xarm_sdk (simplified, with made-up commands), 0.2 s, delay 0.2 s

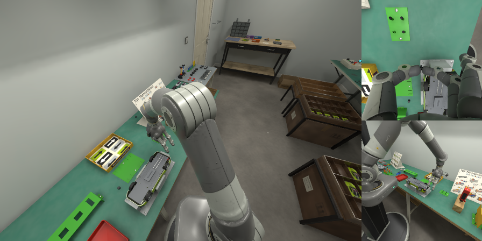R 489 353 128, 0 -1 -100, -42 -91 1, 1, tips 0 -14 158, 30 99 175, 0 11 160, -30 95 175. Base. Camera 21 163 813, 70 5 -71, 8 -100 0
arm.set_servo_cartesian([488.6, 353.3, 127.8, 179.4, -0.2, -25.1])
arm.set_gripper_position(7)
arm.move_thumb(0.0, -14.1, 158.3)
arm.move_index(30.3, 98.8, 175.0)
arm.move_middle(0.0, 10.6, 160.4)
arm.move_ring(-30.3, 95.2, 175.4)
base.move(0.0, 0.0, 0.0)

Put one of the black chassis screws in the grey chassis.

arm.set_servo_cartesian([389.1, 300.6, 118.3, 178.7, -0.1, -22.3])
arm.set_gripper_position(0)
arm.move_thumb(0.0, -9.1, 155.1)
arm.move_index(30.3, 98.5, 175.2)
arm.move_middle(0.0, 2.7, 156.3)
arm.move_ring(-30.3, 94.8, 175.6)
